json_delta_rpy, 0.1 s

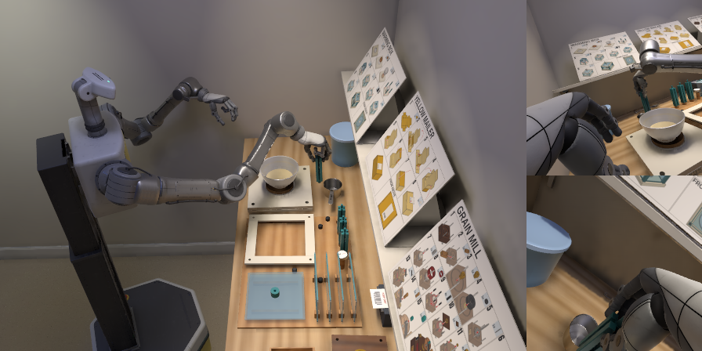R 855 -108 194, 13 -6 -99, 92 -38 14, 21, tips 15 31 134, 25 67 136, 6 68 135, -11 47 60. L 588 265 236, 19 -52 -83, -81 40 -44, 40, tips 14 -23 134, 26 -79 135, 7 -79 135, -11 -43 71. Base. Camera 139 -1575 1432, 24 74 -63, 93 -35 -6

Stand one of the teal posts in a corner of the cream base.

{"right": {"position": {"x": 0.3, "y": 22.9, "z": -0.1}, "grip": 0.06}}
